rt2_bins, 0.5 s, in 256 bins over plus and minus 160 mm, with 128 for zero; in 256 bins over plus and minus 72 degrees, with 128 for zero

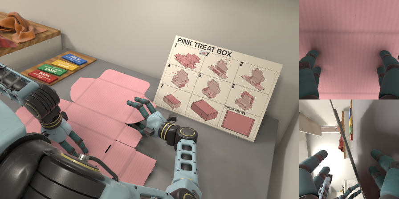R 592 -76 72, 26 96 -9, -2 -8 -100, 80, tips 19 -48 131, 19 48 131, -19 48 131, -19 -48 131. L 383 53 13, 31 0 -95, 0 100 0, 112, tips 19 65 132, 19 -66 131, -19 -66 131, -19 66 131. Base. Camera -106 -411 633, 78 32 -54, 44 -89 11

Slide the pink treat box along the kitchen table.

0 142 128 134 128 128 128 73 128 128 128 128 128 128 128 128 128 128 128 128 147 128 129 127 148 128 26 128 129 127 128 127 127 128 128 128 128 128 128 128 128 128
